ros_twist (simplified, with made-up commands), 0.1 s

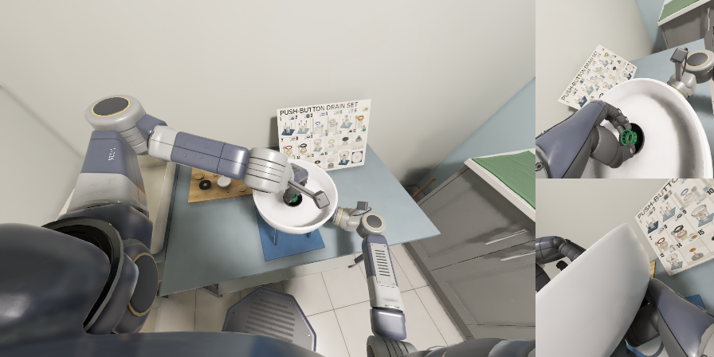R 403 5 138, -42 90 -14, 91 42 0, 13, tips 15 28 124, 15 67 125, 7 46 63, -10 43 56, -22 42 51. L 401 11 219, 0 0 -100, -93 38 0, 21, tips 15 -28 124, 23 -64 125, 6 -64 125, -10 -43 56, -22 -42 51. Base. Head 13 52. Camera 106 17 659, 60 14 -79, 23 -97 0

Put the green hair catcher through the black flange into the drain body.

right_twist: {linear: {x: 0.000, y: 0.000, z: 0.000}, angular: {x: 0.00, y: 0.00, z: 0.00}}
right_gripper: {position: 0.000}
right_thumb: {thumb_x: 0.000, thumb_y: 0.000, thumb_z: 0.000}
right_index: {index_x: 0.000, index_y: 0.000, index_z: 0.000}
right_middle: {middle_x: 0.000, middle_y: 0.000, middle_z: 0.000}
right_ring: {ring_x: 0.000, ring_y: 0.000, ring_z: 0.000}
right_little: {little_x: 0.000, little_y: 0.000, little_z: 0.000}
left_twist: {linear: {x: 0.000, y: 0.000, z: 0.000}, angular: {x: 0.00, y: 0.00, z: 0.00}}
left_gripper: {position: 0.020}
left_thumb: {thumb_x: 0.000, thumb_y: 0.040, thumb_z: 0.000}
left_index: {index_x: 0.001, index_y: -0.020, index_z: 0.000}
left_middle: {middle_x: 0.000, middle_y: -0.020, middle_z: 0.000}
left_ring: {ring_x: 0.000, ring_y: 0.000, ring_z: 0.000}
left_little: {little_x: 0.000, little_y: 0.000, little_z: 0.000}
cmd_vel: {linear: {x: 0.000, y: 0.000}, angular: {z: 0.00}}
head: {pan: 0.00, tilt: 0.00}
